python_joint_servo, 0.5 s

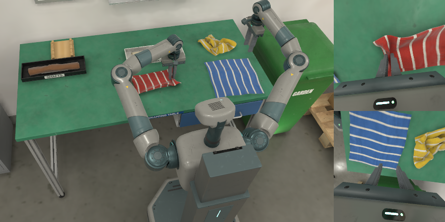R joints 130 44 -110 67 -67 108 -69, 640 -429 1020, 0 0 -100, 100 1 0, 50. L joints 109 16 -91 85 -72 95 -111, 621 24 874, 0 -1 -100, -1 100 -1, 10. Torso joints 443. Base. Camera -575 408 2195, 58 -18 -80, -23 -97 5
right.servo_j([2.270, 0.766, -1.927, 1.163, -1.178, 1.892, -1.206])
right.gripper.move(0.050)
left.servo_j([1.900, 0.286, -1.594, 1.480, -1.264, 1.657, -1.929])
left.gripper.move(0.010)
torso.move(0.443)
base.move(0.000, 0.000, 0.000)

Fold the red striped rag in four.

left.servo_j([1.909, 0.288, -1.593, 1.477, -1.259, 1.673, -1.934])
left.gripper.move(0.005)
